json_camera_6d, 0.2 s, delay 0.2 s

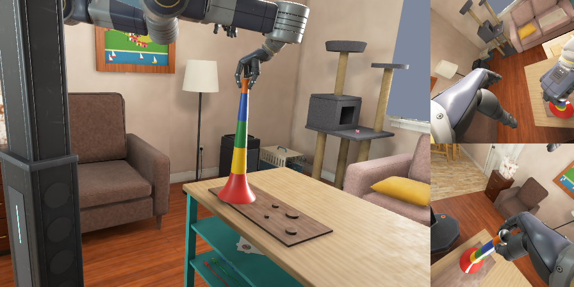R 107 -208 1131, -17 97 16, -83 -23 51, 18, tips 15 29 124, 24 62 125, 5 63 124, -10 43 56, -22 42 51. L 38 -414 1179, -6 97 25, -60 17 -78, 96, tips 15 12 123, 21 -106 124, 4 -106 125, -13 -107 122, -28 -104 102. Camera 1272, 6 -97 -25
{"right": {"position": [0.107, -0.208, 1.131], "rotation": [-0.534, 0.041, -0.845, -0.828, -0.228, 0.512], "gripper": 0.018, "thumb": [0.015, 0.029, 0.124], "index": [0.024, 0.062, 0.125], "middle": [0.005, 0.063, 0.124], "ring": [-0.010, 0.043, 0.056], "little": [-0.022, 0.042, 0.051]}, "left": {"position": [0.038, -0.414, 1.179], "rotation": [0.798, 0.196, -0.570, -0.600, 0.165, -0.783], "gripper": 0.096, "thumb": [0.015, 0.012, 0.123], "index": [0.021, -0.106, 0.124], "middle": [0.004, -0.106, 0.125], "ring": [-0.013, -0.107, 0.122], "little": [-0.028, -0.104, 0.102]}}

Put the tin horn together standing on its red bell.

{"right": {"position": [0.109, -0.218, 1.129], "rotation": [-0.535, 0.039, -0.844, -0.827, -0.228, 0.514], "gripper": 0.003, "thumb": [0.018, 0.055, 0.114], "index": [0.022, 0.050, 0.121], "middle": [0.005, 0.050, 0.119], "ring": [-0.011, 0.042, 0.056], "little": [-0.022, 0.042, 0.050]}, "left": {"position": [0.039, -0.414, 1.180], "rotation": [0.798, 0.196, -0.570, -0.600, 0.164, -0.783], "gripper": 0.096, "thumb": [0.015, 0.012, 0.123], "index": [0.021, -0.106, 0.124], "middle": [0.004, -0.106, 0.125], "ring": [-0.013, -0.107, 0.122], "little": [-0.028, -0.104, 0.102]}}
